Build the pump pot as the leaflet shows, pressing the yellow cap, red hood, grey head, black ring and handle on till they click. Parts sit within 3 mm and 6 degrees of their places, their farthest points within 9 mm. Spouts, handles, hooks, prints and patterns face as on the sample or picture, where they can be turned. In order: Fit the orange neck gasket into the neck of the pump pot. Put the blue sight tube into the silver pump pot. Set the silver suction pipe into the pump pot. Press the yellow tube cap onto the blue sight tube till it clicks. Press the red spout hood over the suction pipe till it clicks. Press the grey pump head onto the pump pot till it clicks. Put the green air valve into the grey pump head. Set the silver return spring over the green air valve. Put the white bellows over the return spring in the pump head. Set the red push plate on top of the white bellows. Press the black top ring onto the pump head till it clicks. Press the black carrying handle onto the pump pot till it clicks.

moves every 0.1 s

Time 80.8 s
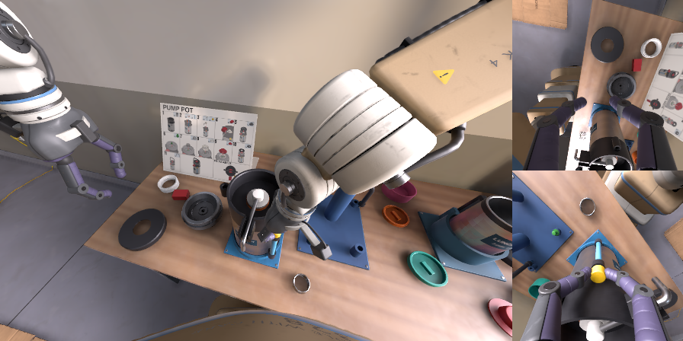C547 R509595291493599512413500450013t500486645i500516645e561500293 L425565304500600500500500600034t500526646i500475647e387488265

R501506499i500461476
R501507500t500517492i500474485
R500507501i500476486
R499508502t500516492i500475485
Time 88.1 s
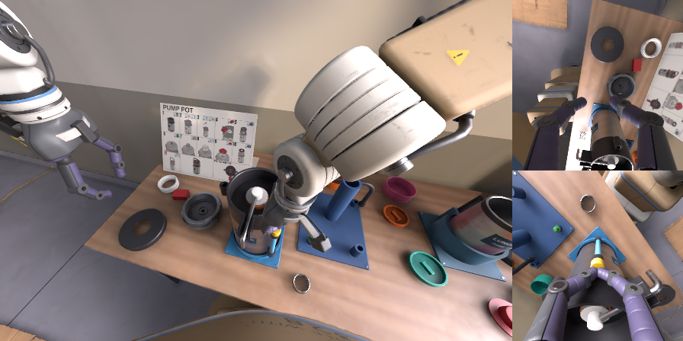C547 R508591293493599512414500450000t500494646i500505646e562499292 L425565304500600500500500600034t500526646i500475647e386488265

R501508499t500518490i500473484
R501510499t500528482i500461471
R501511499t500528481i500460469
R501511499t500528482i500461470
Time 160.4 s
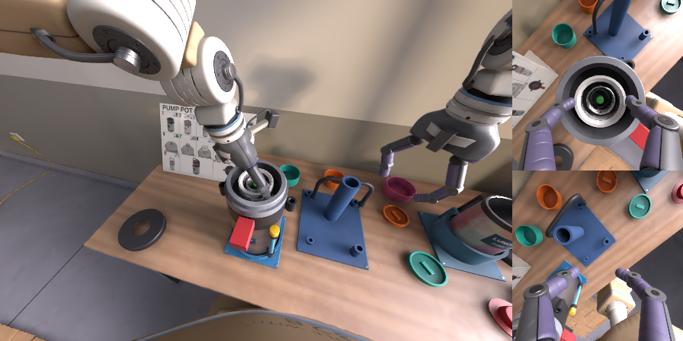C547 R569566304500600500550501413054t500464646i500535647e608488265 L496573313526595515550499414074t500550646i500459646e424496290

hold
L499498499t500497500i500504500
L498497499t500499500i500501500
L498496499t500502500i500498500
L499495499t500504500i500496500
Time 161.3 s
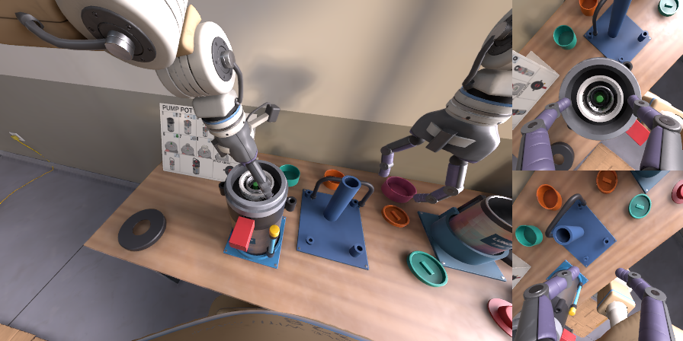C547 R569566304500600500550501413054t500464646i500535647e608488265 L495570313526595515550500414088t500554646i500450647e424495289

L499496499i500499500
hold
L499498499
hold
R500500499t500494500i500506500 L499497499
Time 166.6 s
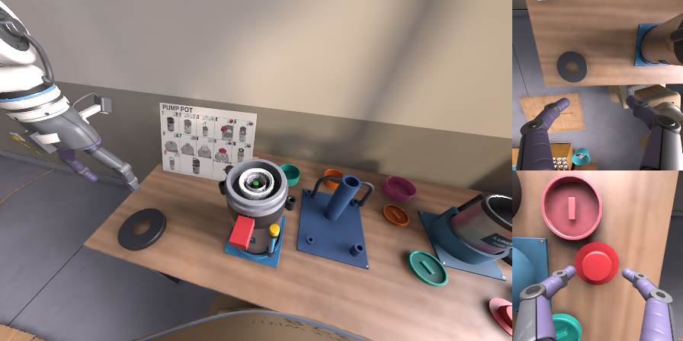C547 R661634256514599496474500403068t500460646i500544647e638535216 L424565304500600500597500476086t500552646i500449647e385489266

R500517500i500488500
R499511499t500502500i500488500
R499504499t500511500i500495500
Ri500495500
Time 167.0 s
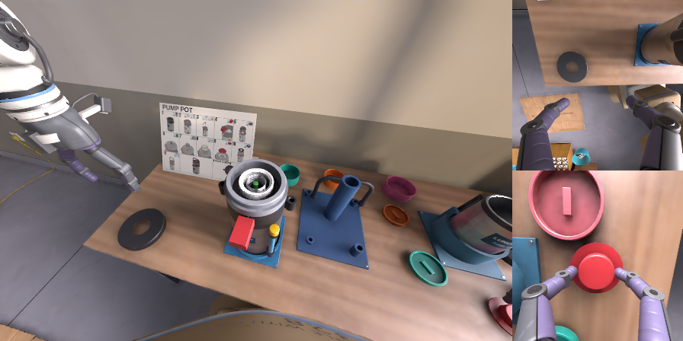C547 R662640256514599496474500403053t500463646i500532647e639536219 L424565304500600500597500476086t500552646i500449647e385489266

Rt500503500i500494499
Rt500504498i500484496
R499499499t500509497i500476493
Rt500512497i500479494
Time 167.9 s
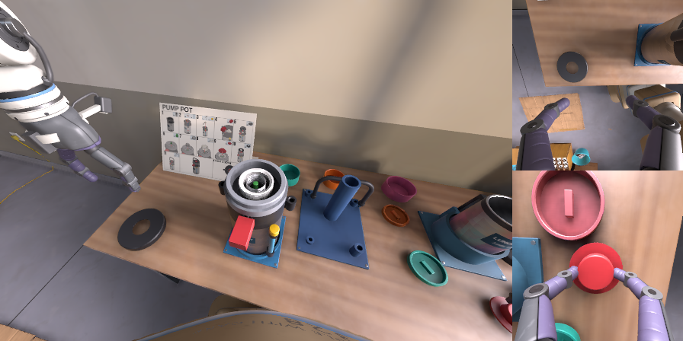C547 R661637256514599497474500403048t500464646i500529646e638535218 L424565304500600500597500476086t500552646i500449647e385489266

R482476505501496503500
R465481512501492506500
R454484517501489508500
R450485518501488509500e501505505
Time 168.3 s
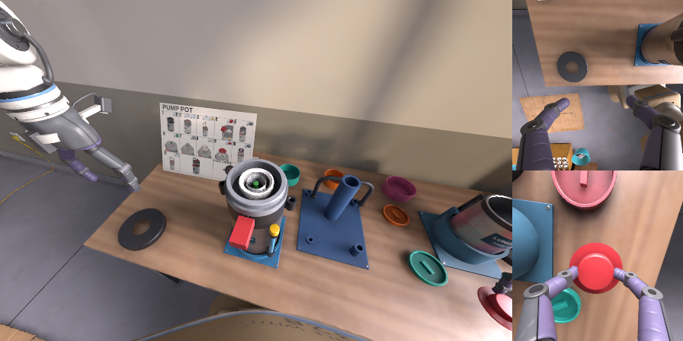C547 R647630261506600499485500401048t500464646i500529646e638534216 L424565304500600500597500476086t500552646i500449647e385489266

R447485518501487510500
R447485518501487510500
R448486518500487510500
R448486519500486510500
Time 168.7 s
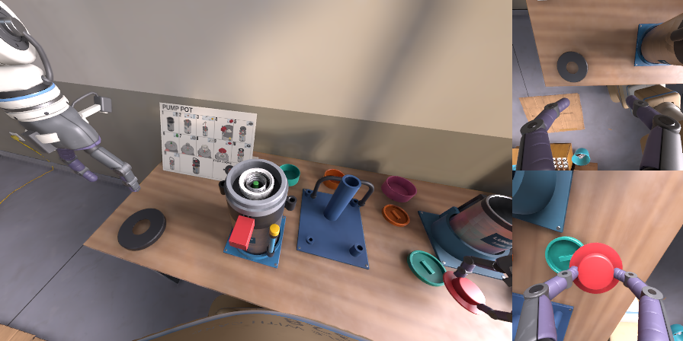C547 R626624269493600500504500400048t500464646i500529646e639535220 L424564304500600500597500476086t500552646i500449647e385489266

R447486520499486510500
R449486518499486509500
R463489514499488506500
R479492508500490502500
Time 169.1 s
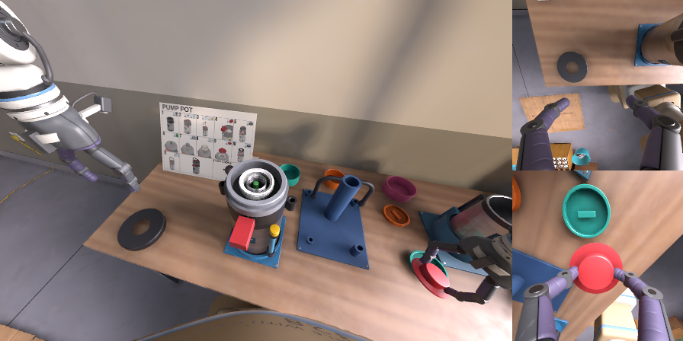C547 R608620276484599496522500403048t500464646i500529646e640537231 L424565304500600500597500476086t500552646i500449647e385489266

R487493506500491501500
R489493505500491500500
R488493506500491500500
R488494507500492500500e498500517
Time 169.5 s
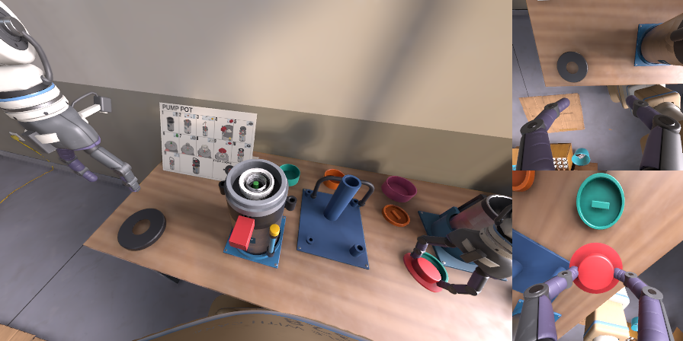C547 R604617278485599495535500406048t500464646i500529646e640538237 L424565304500600500597500476086t500552646i500449647e385489266

R487493506500491500500e498498518
R483489506500488499500e497494521
R480485506501487499500e495485525 Le501501500
R478482507501486498500
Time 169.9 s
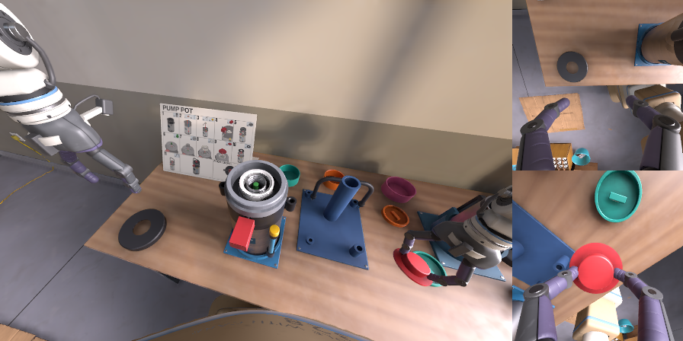C547 R598615281486599493547500412048t500464646i500529646e638537245 L424566304500600500597500476086t500552646i500449647e385489266

R473478508501483498500
R463473511502478498500e482468543
R456468514503475498500e472455548
R454466514503475497500e465448546
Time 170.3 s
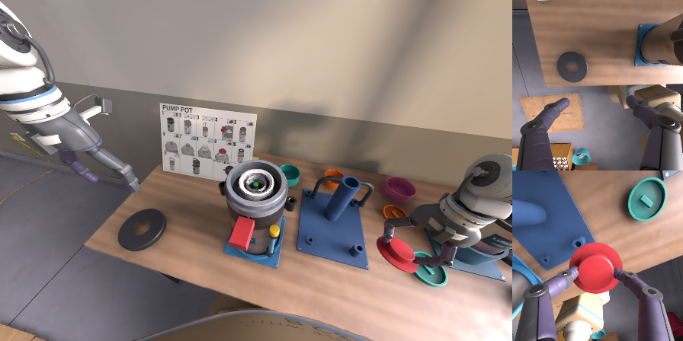C547 R582603286493599493574500433048t500464646i500529646e631523261 L424565304500600500597500476086t500552646i500449647e385489266

R454467513503475498500e459449538
R454467514504475498500e456454531
R455466515505475498500e456461525
R454466516506475499500e456468520
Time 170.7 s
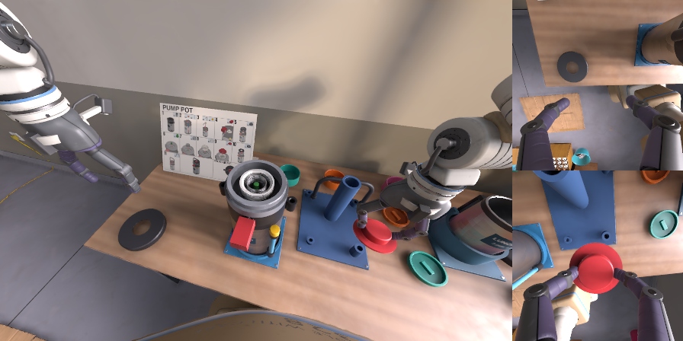C547 R566592291499600497591499459048t500464646i500529646e614504275 L424565304500600500597500476086t500552646i500449647e385489266

R456466515507475499500e459471513
R455466516508474499500e460473508
R457466516508475500500e464476504
R457466516509474501500e466478500
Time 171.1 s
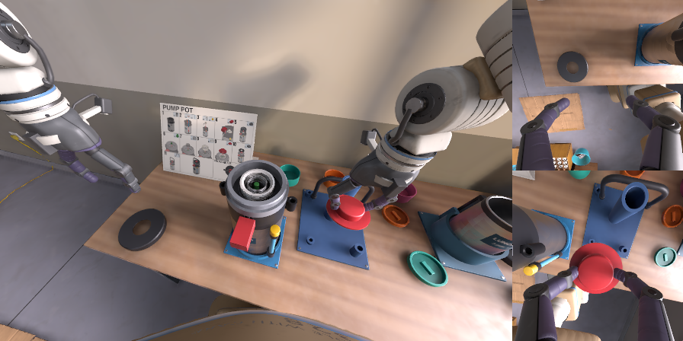C547 R546576300500600508600500499048t500464646i500529646e598492278 L424565304500600500597500476086t500552646i500449647e385489266

R458466516509473501500
R459467516509474502500
R456469517508472503500
R454477517504470502500
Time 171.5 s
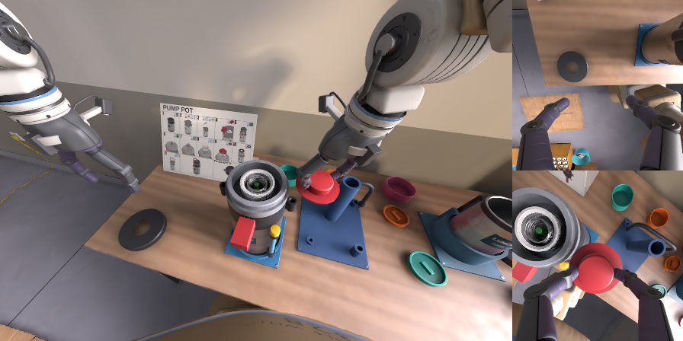C547 R527564307492598518593500538048t500464646i500529646e586485277 L424566304500600500597500476086t500552646i500449647e385489266

R451485517500469500500
R449492516497468498500
R450499513496468497500
R455505506498470498500
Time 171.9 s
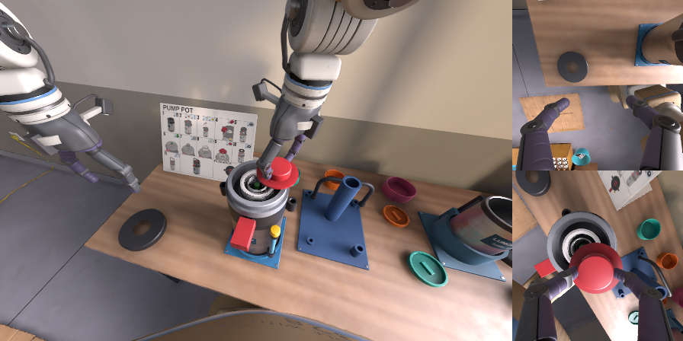C547 R506562313490599509566500575048t500464646i500529646e566485280 L424566304500600500597500476086t500552646i500449647e386489266

R465509501500476500500
R480510499501485501500
R492508499501492501500
R498504498
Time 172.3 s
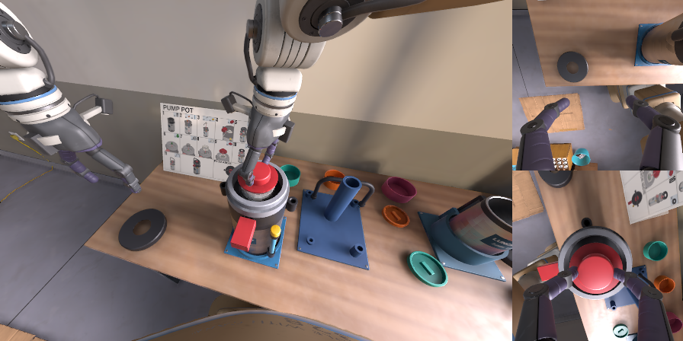C547 R498566313488599507550500586048t500464646i500529646e557487282 L425565304500600500597500476086t500552646i500449647e386489266

hold
R501499498500500501500
R501498499
hold
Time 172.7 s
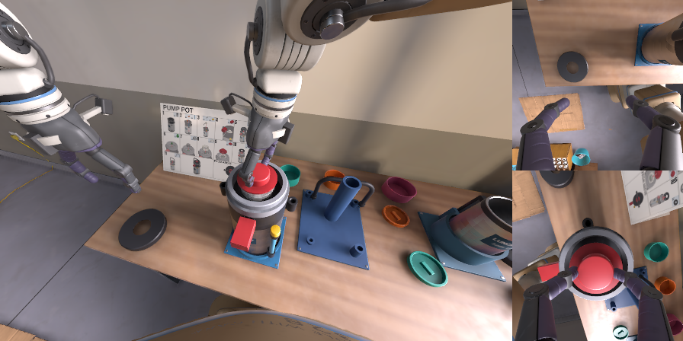C547 R498566313487599507550500587048t500464646i500529646e557487282 L424566304500600500597499476086t500552646i500449647e386489266

hold
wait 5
R503499498
hold
R503499498
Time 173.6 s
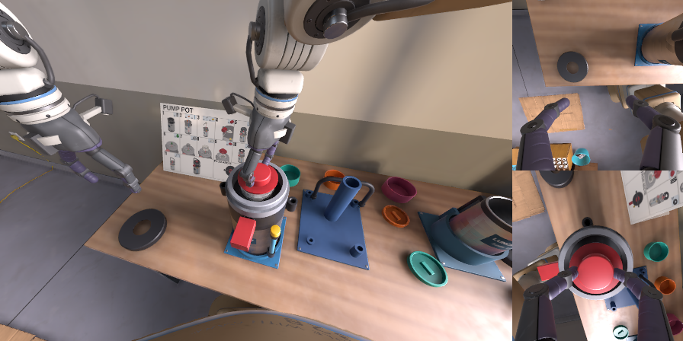C547 R498566313487599507550500587048t500464646i500529646e558487282 L424566304500600500597499476086t500552646i500449647e386489266

hold
hold
R501499499
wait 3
R501500499
R500502499
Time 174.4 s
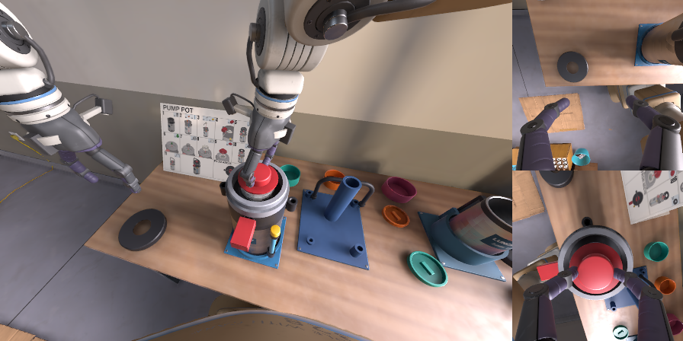C547 R498566313487599507550500587048t500464646i500529646e558487282 L424566304500600500597499476086t500552646i500449647e386489266

R500504498500500501500
R501504498
R502504499
R501504499
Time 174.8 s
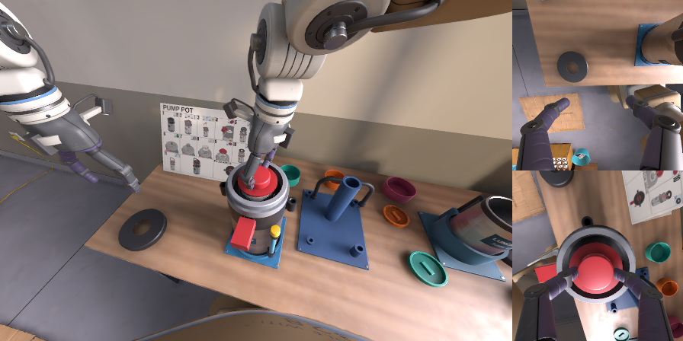C547 R498569313486599507550501587048t500464646i500529646e558488283 L424566304500600500597499476086t500552646i500449647e386489266

R501503499
R501501498
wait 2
R501499499
Rt500507499i500490498
Rt500501500i500499500
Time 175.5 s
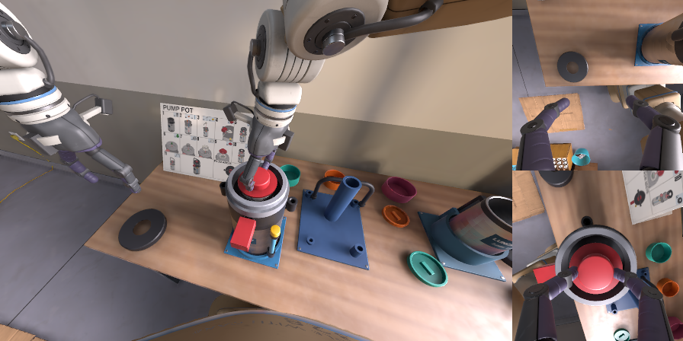C547 R498569313486599507550501587050t500464646i500530646e558489284 L424566304500600500597499476086t500552646i500449647e386489266

Rt500498500i500502500
Rt500496500i500504500
Rt500495500i500504500
hold
Rt500501500i500505500
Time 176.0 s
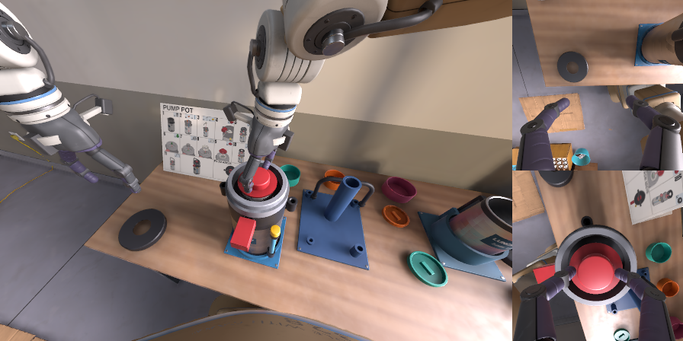C547 R498569313487599507550501587059t500459646i500534646e558489284 L424566304500600500597499476086t500552646i500449647e386489266

Rt500502500
hold
Ri500502500
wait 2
R501488499 L497508500501499500500t500512500i500488500
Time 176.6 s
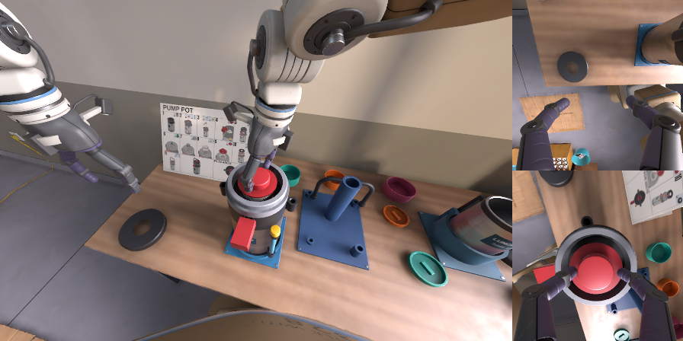C547 R498569313487599507550501587061t500461646i500538646e558489284 L424566304500600500597499476086t500552646i500449647e386489266

R504479498500501500500 L492520502501498500500t500524499i500476499
R516476497500505499500 L487532505502497500500t500530494i500466492
R531479496499510498500 L483540506503496500500t500532485i500462483
R544486496499513498500 L481544507503495500500t500527482i500471483
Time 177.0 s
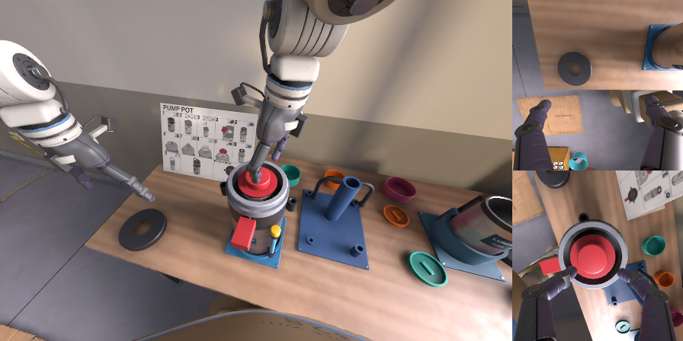C547 R504561312488599507556501583061t500461646i500538646e563485280 L419578306501600502598500480126t500584641i500415641e381497268

R550494494498515498500e535494492 L480546508504495500500t500518486e485527506
R552499493498517497500 L479547508504495500500e485527505
R552501492498518497500 L478548508504494500500e483534505
R551502491497517497500 L478548508505494499500e483539504
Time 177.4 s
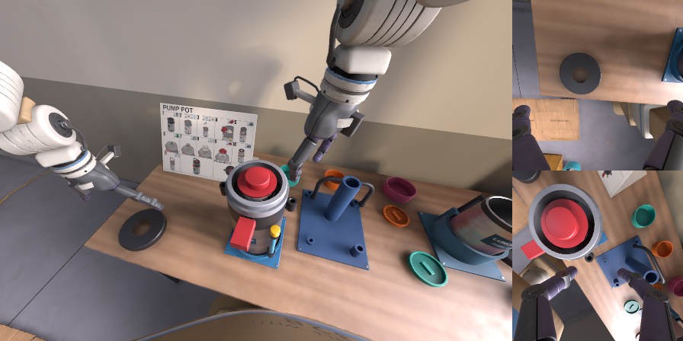C547 R525560310493599507574500567061t500461646i500538646e579483277 L410598310501600506599500488126t500602627i500398629e374509271

R551503491497517497500 L478548508505494500500e483542502
R552504491497518497500 L478548508504495500500e486542501
R552505491497518498500 L479547507504495500500e489541499
R553505491497517498500e531505486 L482544506504495500500e491538498
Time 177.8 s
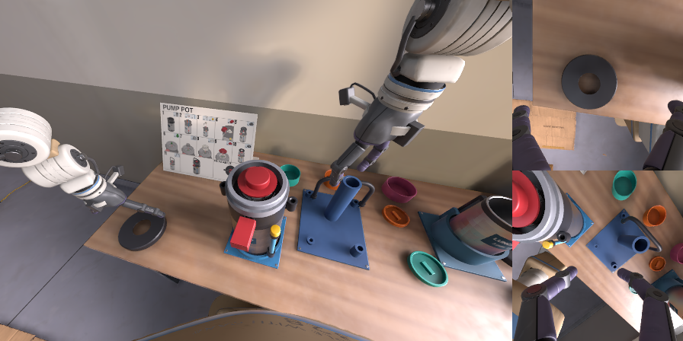C547 R546562307497600505588501547061t500461646i500538646e594485273 L401618313501599510600500496126t500602626i500398629e368525271

R552505492497516498500e527501483 L487538505504496500500
R547505492497514498500e523503485 L492530503
R540505493497511498500e520506489 L496520501502499501500
R530503495498508499500 L499509500
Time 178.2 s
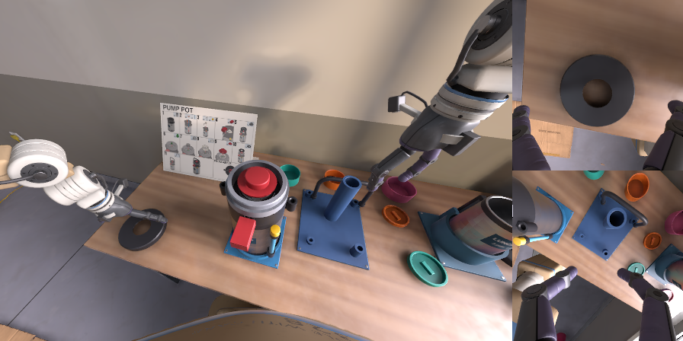C547 R565564304499600501596501529061t500461646i500538646e606487266 L396632315500599513600500500126t500602626i500398629e366534271

R520501497499505499500
R510500498
hold
R500499499
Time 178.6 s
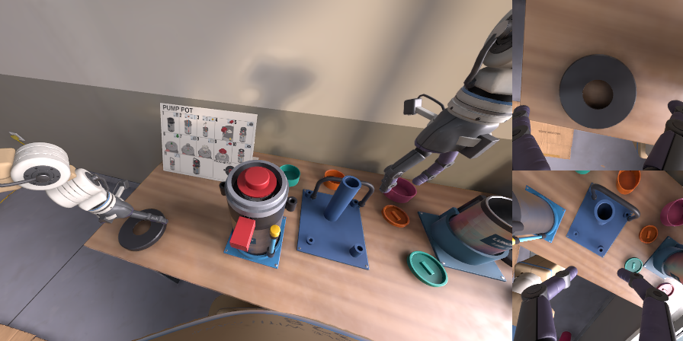C547 R570565304500600500597500524061t500461646i500538646e608488264 L396633315499599514600501500126t500602626i500398629e366535271

hold
hold
L501499499
hold
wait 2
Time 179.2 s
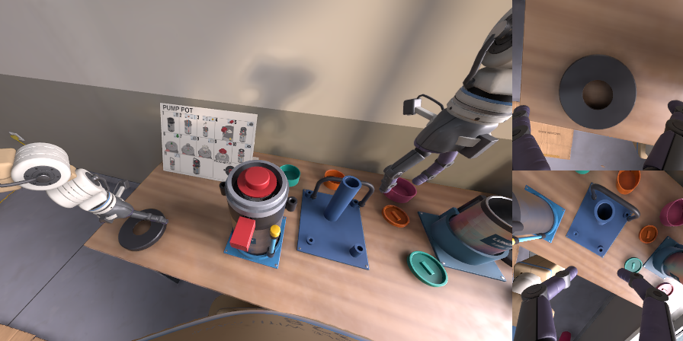C547 R570565304500600500597500524061t500461646i500538646e608488265 L396633315499599514600501500126t500602626i500398629e366535271

L501505499t500488510i500513508
Re499500501 L500513500500500499500e501514502
L500520500t500488509i500512508
L500522499t500485510i500510507
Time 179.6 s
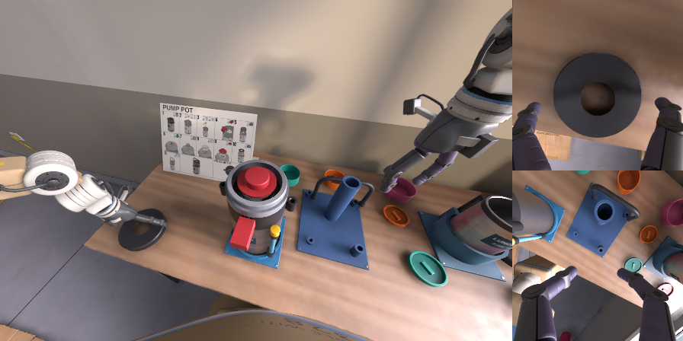C547 R570565304500600500597500524061t500461646i500538646e608488264 L397640316500599514600500500126t500589637i500411637e367539272

L501517499t500487509i500513509
L500511499t500488507i500514508
L500505499t500499500i500507503
Lt500487504i500524507
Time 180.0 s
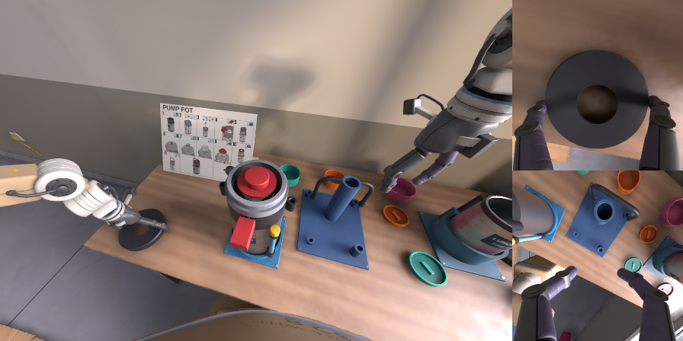C547 R570565304500600500597500524061t500461646i500538646e608488265 L396644316500599514600500500126t500582642i500418642e367541273

Lt500473507i500544509
Lt500466508i500553508
R500499499 L501500498500500500500
Lt500466509i500553508
Lt500466508
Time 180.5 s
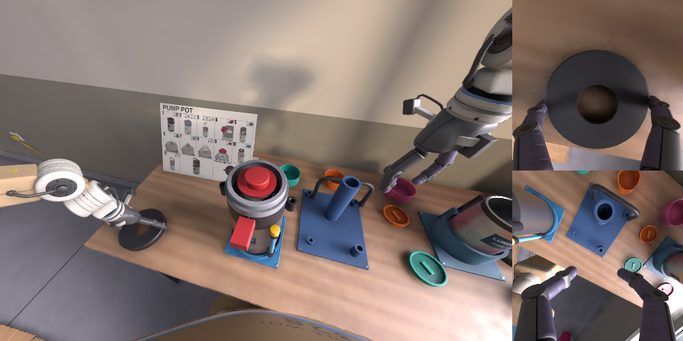C547 R570565304500600500597500524061t500461646i500538646e608488265 L396644316500599514600500501126t500580643i500420642e367542273

hold
hold
L500489499
L501477499
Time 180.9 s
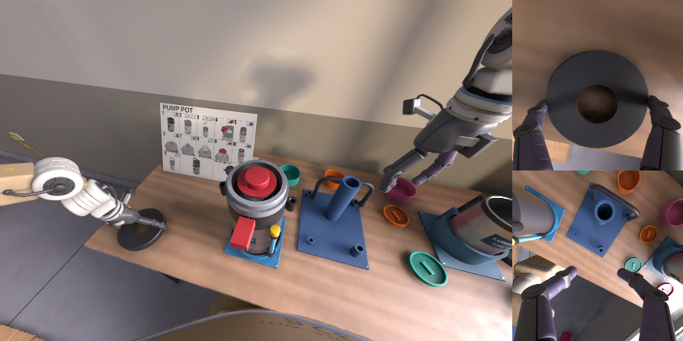C547 R570565304500600500597500524061t500461646i500538646e608488264 L396641316500599514600499500126t500579643i500420642e367541272

L508462500500505500500
L516454499500510500500
L524450499500513501500
L529449500500515501500
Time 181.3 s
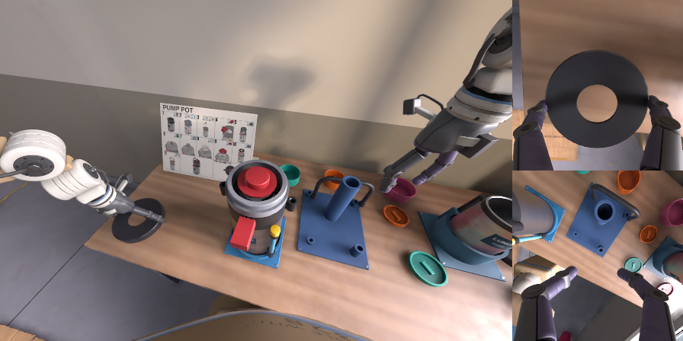C547 R570565304500600500597500524061t500461646i500538646e608488265 L403623316502599515599500486126t500579643i500420642e367534271

L533449501499516500500
L534449501499517500500e515469513
L535451500499517500500e520462513
L536451499500517500500e521460510
